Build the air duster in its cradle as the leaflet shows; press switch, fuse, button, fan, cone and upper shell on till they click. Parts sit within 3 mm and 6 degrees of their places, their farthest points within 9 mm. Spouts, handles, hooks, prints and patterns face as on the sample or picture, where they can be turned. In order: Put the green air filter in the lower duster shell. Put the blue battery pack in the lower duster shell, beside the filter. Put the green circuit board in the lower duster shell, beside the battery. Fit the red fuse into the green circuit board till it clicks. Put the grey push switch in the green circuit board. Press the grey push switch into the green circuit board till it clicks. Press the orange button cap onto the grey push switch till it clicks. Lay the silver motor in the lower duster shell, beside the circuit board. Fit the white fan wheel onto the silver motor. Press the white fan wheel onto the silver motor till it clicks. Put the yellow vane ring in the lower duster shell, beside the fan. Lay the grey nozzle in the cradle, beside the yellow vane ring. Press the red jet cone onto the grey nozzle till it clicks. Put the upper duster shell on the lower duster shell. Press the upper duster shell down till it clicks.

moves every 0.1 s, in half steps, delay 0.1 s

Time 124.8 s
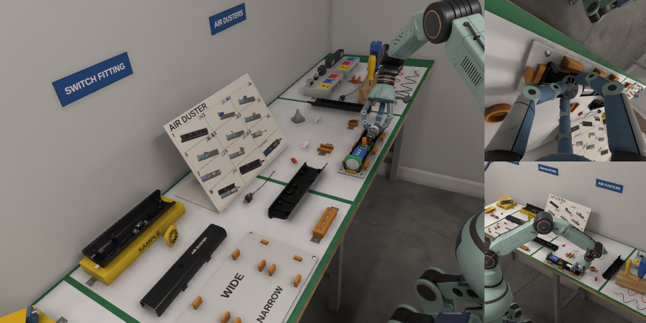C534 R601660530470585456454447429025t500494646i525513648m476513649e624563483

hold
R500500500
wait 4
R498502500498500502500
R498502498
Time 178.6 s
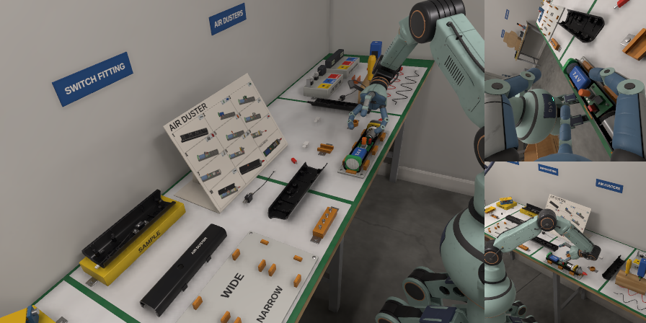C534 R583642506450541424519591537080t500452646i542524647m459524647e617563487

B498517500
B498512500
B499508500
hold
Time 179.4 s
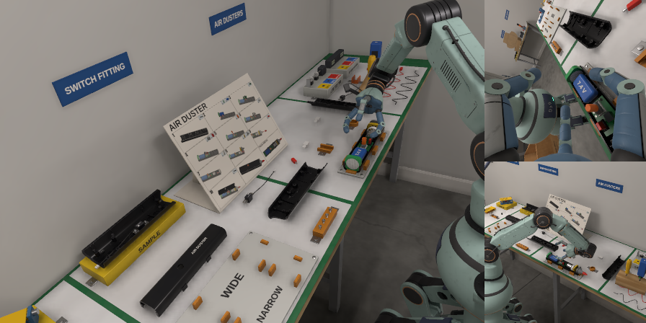C534 R578642500450541424519591537080t500452646i542524647m459524647e611563480

hold
hold
R475500480502500498500
R447500458506500494500
R422498438511500493500
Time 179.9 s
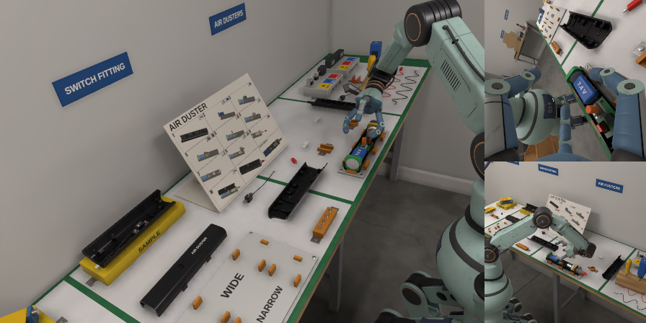C534 R576642499450542424519591537080t500452646i542524647m459524647e610561479

R409498427513500493500
R403498423513500491500
R401498423513502491500
R401498423513502491500
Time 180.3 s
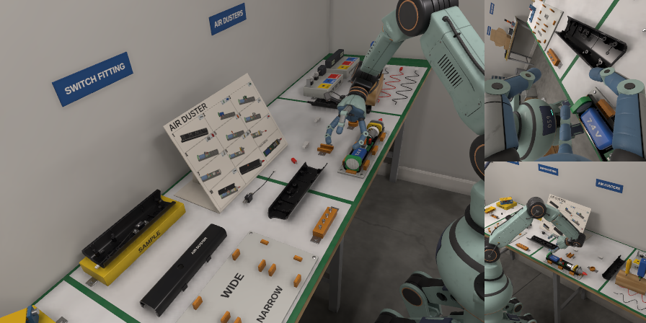C534 R557642484453551428525586545080t500452646i542524647m459524647e600551468

R401498423513500493500
R399498421513500493500
R399498421513502491500
R401496423513502491500
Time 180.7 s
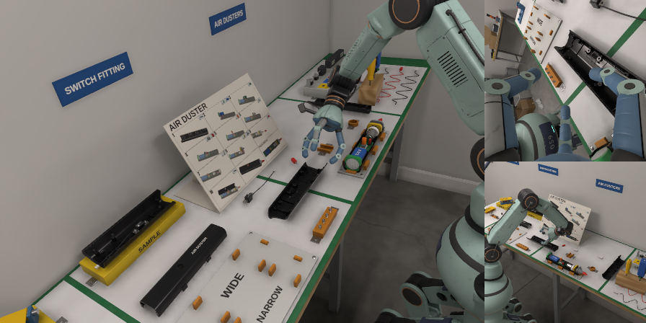C534 R536643467457560433530580552080t500452646i542524647m459524647e591543456

R401498423513502493500
R399498423513502493500
R399498423513502493500
R399498421513500493500
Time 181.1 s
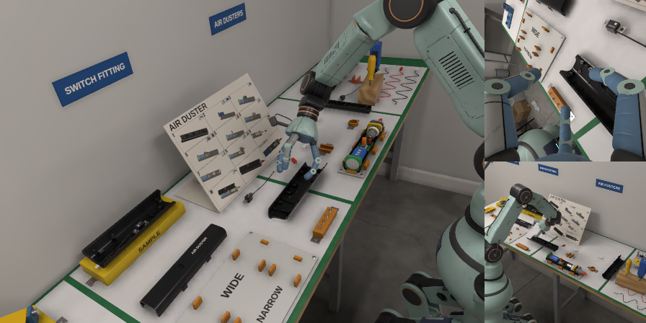C534 R514642451461569439536572559080t500452646i542524647m459524647e583540444

R399498421513500493500
R399498423513502493500
R399498423513502493500
R397498420513502493500
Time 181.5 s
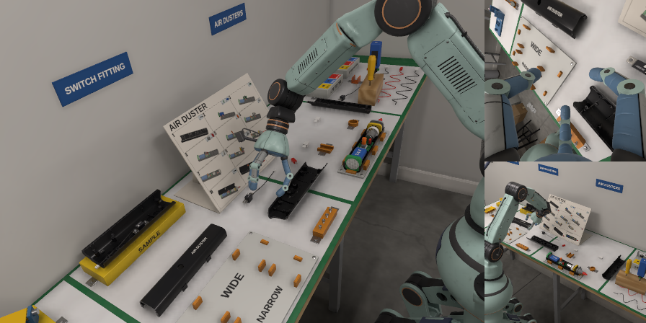C534 R495642436465576445539565565080t500452646i542524647m459524647e575541435

R397500420513502493500
R399500423513502493500
R397500420513500493500
R399500421513500493500
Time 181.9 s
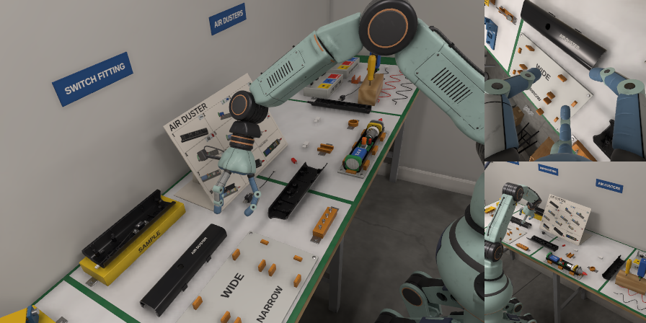C534 R471642417470583454545555570080t500452646i542524647m459524647e563548427

R399504423513502493500
R405522427511502493500
R418542436510502495500
R447560458
